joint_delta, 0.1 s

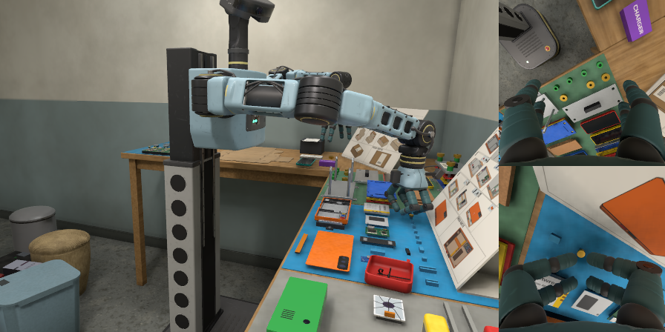R joints 90 15 -107 64 98 -75 108, 561 -80 10, -1 0 -100, 49 -87 0, 10, tips 19 -13 109, 19 13 110, -19 13 109, -19 -13 109. L joints 33 107 -26 130 106 -87 -89, 331 370 154, 0 0 -100, 50 87 0, 112, tips 19 66 131, 19 -66 131, -19 -66 131, -19 66 131. Torso joints 627. Base. Camera 448 -1014 321, -32 92 -21, 94 33 1

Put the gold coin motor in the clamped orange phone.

R492497498495495507499499t500500500i500500500m500500500r500500500 Li500500500m500500500r500500500 B500500500
